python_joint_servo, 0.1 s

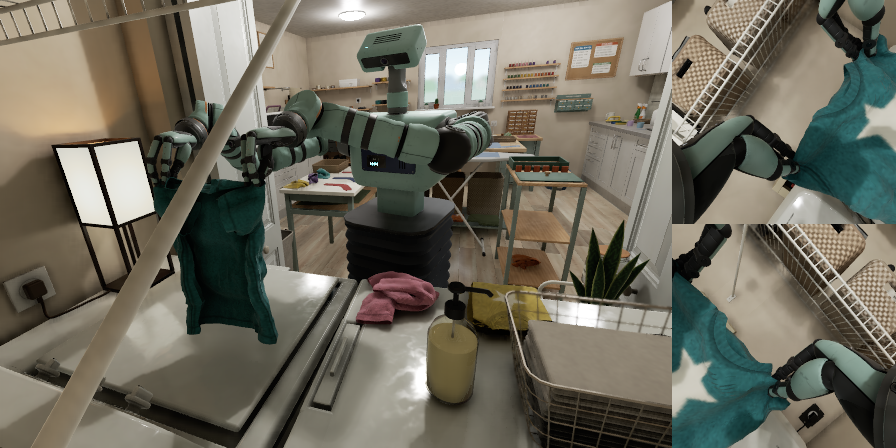R joints 73 30 -23 66 57 -60 25, 722 -115 356, 54 18 -82, 75 33 57, 0, tips 13 31 106, 19 44 106, 1 43 107. L joints 87 28 -54 78 47 -99 91, 665 52 357, 55 19 -82, -83 -3 -56, 0, tips 12 -30 105, 18 -43 106, 2 -39 105. Torso joints 345. Base. Camera 1011 471 470, -75 -56 -35, -58 82 -6
right.servo_j([1.278, 0.517, -0.405, 1.158, 0.990, -1.054, 0.445])
right.gripper.move(0.000)
right.move_thumb(0.013, 0.031, 0.106)
right.move_index(0.019, 0.044, 0.106)
right.move_middle(0.001, 0.043, 0.107)
left.servo_j([1.521, 0.489, -0.942, 1.356, 0.814, -1.724, 1.581])
left.gripper.move(0.000)
left.move_thumb(0.012, -0.030, 0.105)
left.move_index(0.018, -0.043, 0.106)
left.move_middle(0.002, -0.039, 0.105)
torso.move(0.345)
base.move(0.000, 0.000, 0.000)

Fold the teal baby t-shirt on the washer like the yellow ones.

right.servo_j([1.277, 0.517, -0.404, 1.159, 0.990, -1.054, 0.444])
right.move_thumb(0.016, 0.061, 0.093)
right.move_index(0.016, 0.025, 0.097)
right.move_middle(0.004, 0.032, 0.101)
left.move_thumb(0.016, -0.058, 0.093)
left.move_index(0.016, -0.026, 0.098)
left.move_middle(0.004, -0.032, 0.101)
